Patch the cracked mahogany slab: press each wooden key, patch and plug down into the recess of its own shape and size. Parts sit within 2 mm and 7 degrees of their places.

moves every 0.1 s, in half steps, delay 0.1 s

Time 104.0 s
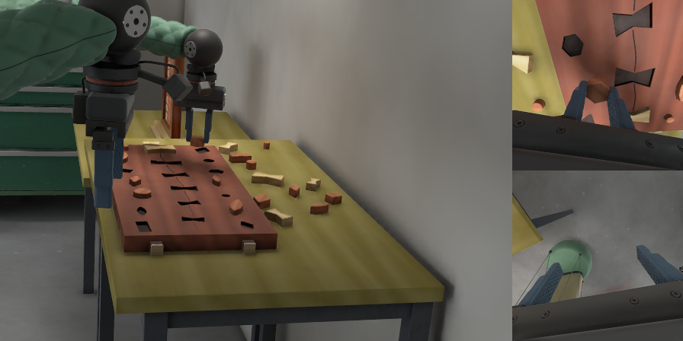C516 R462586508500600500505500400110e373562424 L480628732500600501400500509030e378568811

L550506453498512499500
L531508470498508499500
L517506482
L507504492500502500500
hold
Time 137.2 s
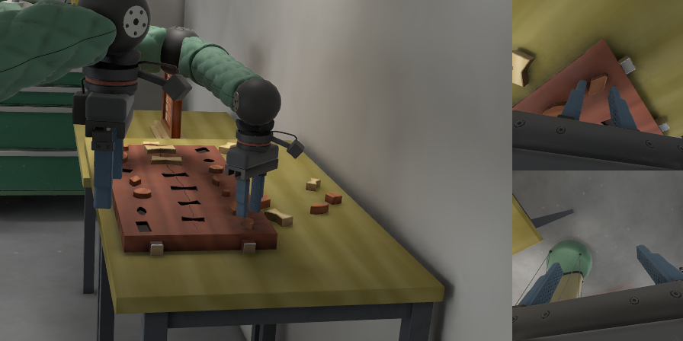C516 R462586507500600500505500400110e373562424 L509636637500600500443500418034e461578754

hold
hold
L496502502
L496512502
L498520503
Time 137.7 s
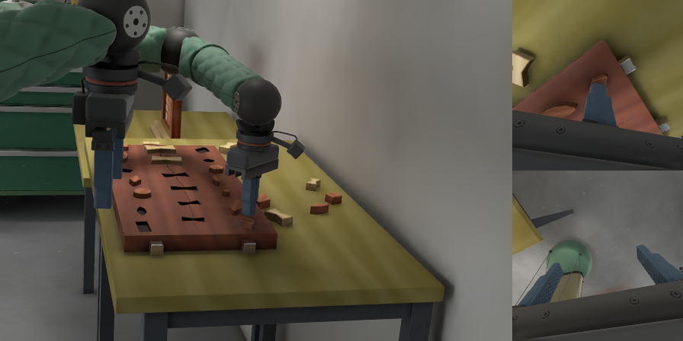C516 R462586507500600500505500400110e373562424 L509636637500600500443500418000e461578754

L499522502
L499522502
L497528501
L497534501
hold
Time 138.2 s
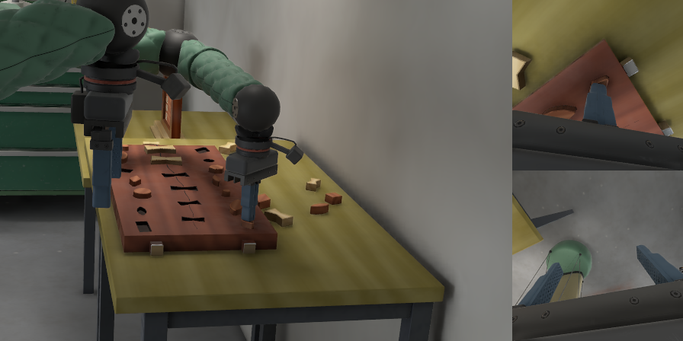C516 R462586507500600500505500400110e373561424 L509639637501600500443500418000e460580754

L497536501
hold
hold
L497516501
L497498501
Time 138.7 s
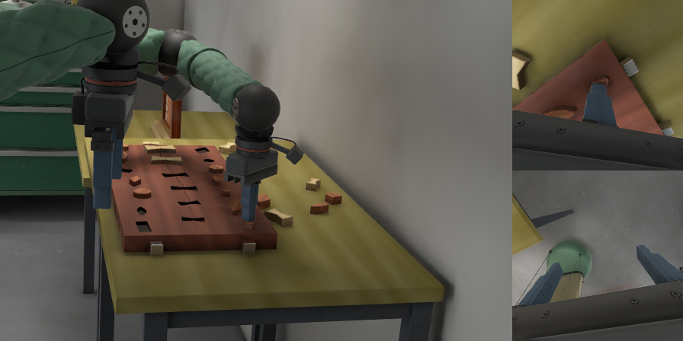C516 R462586507500600500505500400110e374562424 L509639637500600500443500418000e461580754

L497488501
L501478503498498499500e503484499
L505472515498490499500e500480504
L517470531501482498538e496490507
L534478549500472500500e490500513
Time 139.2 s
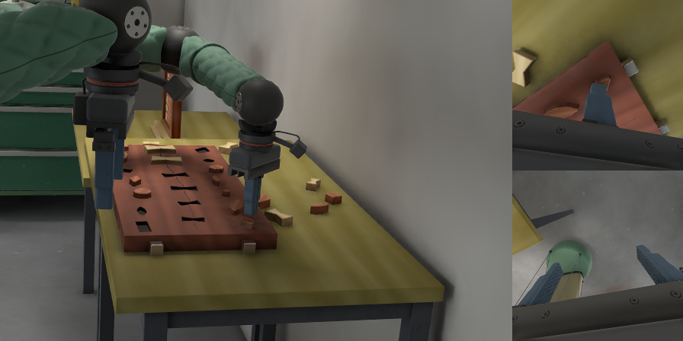C516 R462586507500600500505500400110e373562424 L511636639500600500447500415000e460577754

L546488561500464500500e486498520
L551496568500460500500
L551494568500460500500
L550494566500460500500
L550496566501458498500
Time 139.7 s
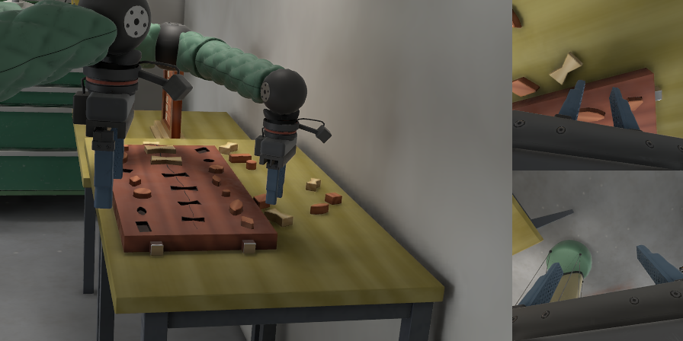C516 R462586508500600500505500400110e373562424 L523633654499600500477500403038e456576761

L549496567501460498500
L549498567500460500500e492500509
L549498567500460500500e493500508
L551498568501460498500e494500506
L549500567501460498500e499500502
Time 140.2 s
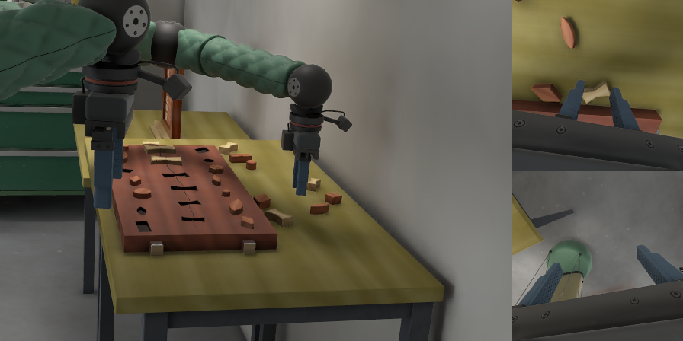C516 R462586507500600500505500400110e373562424 L536633671499600500513500401038e452576765

L548502565500460500500
L542506556500460500500
L532506544499464497500
L521508528499474497500
L511504518500482500500
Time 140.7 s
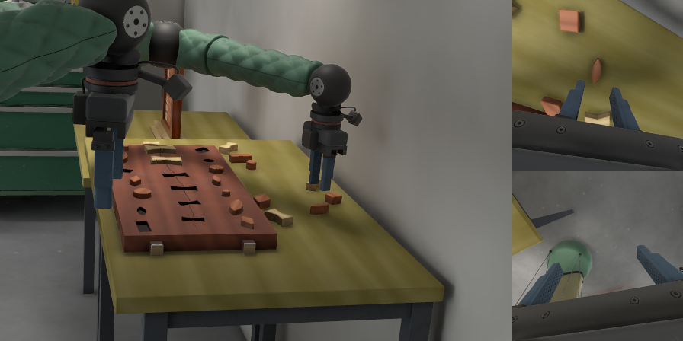C516 R462586507500600500505500400110e373562424 L547635685500600500545500411038e451576767

L502502508
hold
hold
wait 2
L499512502
L499528502
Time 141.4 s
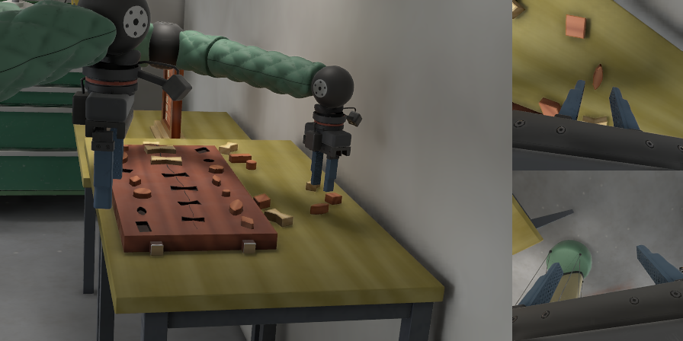C516 R462586507500600500505500400110e373562424 L548636686500600500550500413038e450577767

L497542501
L497542501
L497534501e506514490
L497526501
L499516502501500498500
